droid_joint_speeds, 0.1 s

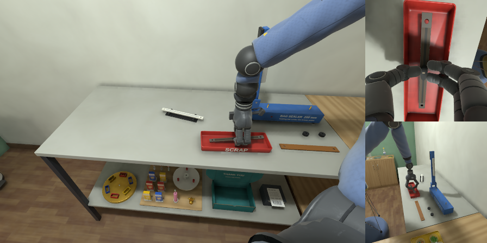R joints -28 132 5 132 -51 8 -6, 503 -488 34, -5 -10 -99, -89 45 0, 10, tips 0 -21 160, 15 11 161, -15 11 162. Torso joints 565. Camera 131 -43 590, 69 -32 -65, -42 -91 0

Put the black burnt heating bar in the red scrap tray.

[-0.05, -0.01, 0.01, -0.01, 0.01, -0.03, 0.00, 1.00, 0.000, -0.032, 0.022, 0.000, 0.023, 0.009, 0.000, 0.023, 0.013, 0.001]
